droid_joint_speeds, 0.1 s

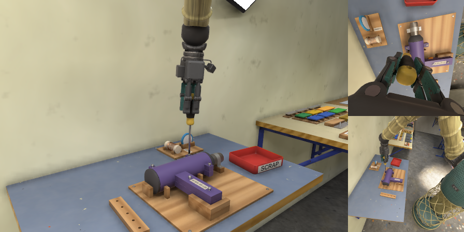R joints 135 -1 -43 109 49 -46 74, 626 -554 225, 4 3 -100, -57 82 0, 31. Torso joints 710. Base. Camera 344 240 411, 38 -89 -25, -92 -39 1

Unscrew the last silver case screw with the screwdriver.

[0.23, 0.32, 0.29, -0.06, -0.71, 0.15, -1.70, 0.80, -0.002, 0.000, 0.000, 0.00]
